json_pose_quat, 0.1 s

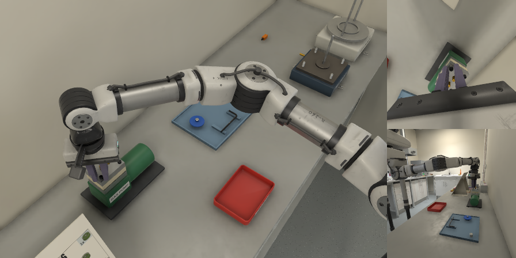R 821 250 144, -1 -1 -100, 73 69 -1, 14. Base. Camera 379 533 866, 36 -55 -75, -82 -57 3
{"arm": {"position": [0.821, 0.250, 0.144], "rotation": [0.004, -0.395, -0.919, 0.005], "gripper": 0.014}, "base": [0.000, 0.000, 0.000]}

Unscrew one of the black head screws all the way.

{"arm": {"position": [0.821, 0.249, 0.144], "rotation": [0.000, -0.636, -0.772, 0.003]}}
